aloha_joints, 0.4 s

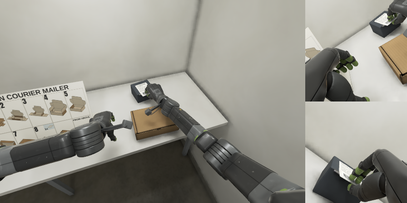R joints 40 8 -38 51 -30 -3 59, 701 -56 84, 65 25 -72, 67 26 69, 6, tips 15 34 125, 21 55 126, 4 56 126, -13 52 122, -27 57 110. L joints 55 42 -77 130 16 -90 92, 419 111 163, 19 -11 -98, -97 -17 -17, 70, tips 15 -4 124, 21 -89 125, 4 -89 125, -13 -90 122, -27 -88 110. Torso joints 388. Base. Head -7 46. Camera 72 -9 661, 69 -8 -72, -12 -99 0
[0.960, 0.731, -1.348, 2.263, 0.277, -1.576, 1.601, 0.73, 0.015, -0.004, 0.124, 0.021, -0.089, 0.125, 0.004, -0.089, 0.125, -0.013, -0.090, 0.122, -0.027, -0.088, 0.110, 0.699, 0.136, -0.667, 0.894, -0.517, -0.046, 1.026, 0.07, 0.015, 0.034, 0.125, 0.021, 0.055, 0.126, 0.004, 0.056, 0.126, -0.013, 0.052, 0.122, -0.027, 0.057, 0.110, 0.388, 0.000, 0.000, 0.000, -0.120, 0.798]

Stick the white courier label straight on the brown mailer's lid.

[0.961, 0.729, -1.348, 2.260, 0.278, -1.576, 1.601, 0.73, 0.015, -0.004, 0.124, 0.021, -0.090, 0.125, 0.004, -0.089, 0.125, -0.013, -0.090, 0.122, -0.027, -0.092, 0.108, 0.710, 0.171, -0.722, 0.944, -0.478, -0.088, 1.046, 0.00, 0.016, 0.043, 0.122, 0.021, 0.048, 0.124, 0.004, 0.053, 0.125, -0.013, 0.049, 0.122, -0.027, 0.050, 0.109, 0.388, 0.000, 0.000, 0.000, -0.122, 0.798]
